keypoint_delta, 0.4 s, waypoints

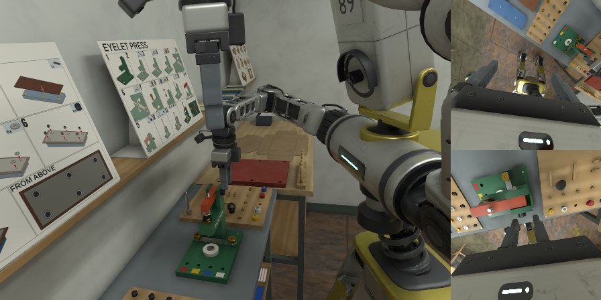R -29 398 776, -3 100 1, 27 0 96, 29. L -21 81 382, 0 100 0, -4 0 100, 110. Base. Camera 1429, -3 35 94, 100 8 0

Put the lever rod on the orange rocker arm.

R485500562441490516441490516 L500500501 B500500500
